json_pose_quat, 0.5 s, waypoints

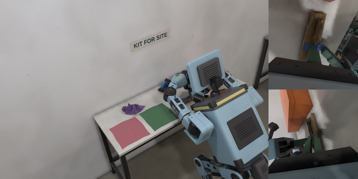R 435 -54 45, 68 -49 -55, -61 4 -79, 9. L 474 -53 32, -35 3 -94, -94 1 35, 0. Base. Camera -668 1016 1213, 75 -34 -56, -49 -86 -13
{"right": {"position": [0.435, -0.054, 0.045], "rotation": [0.146, -0.524, 0.707, -0.452], "gripper": 0.009}, "left": {"position": [0.474, -0.053, 0.032], "rotation": [0.116, 0.690, -0.701, -0.136], "gripper": 0.000}, "base": [0.000, 0.000, 0.000]}

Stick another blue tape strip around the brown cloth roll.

{"right": {"position": [0.431, -0.073, 0.050], "rotation": [0.115, -0.478, 0.738, -0.462], "gripper": 0.013}, "left": {"position": [0.474, -0.053, 0.031], "rotation": [0.116, 0.690, -0.701, -0.137]}}
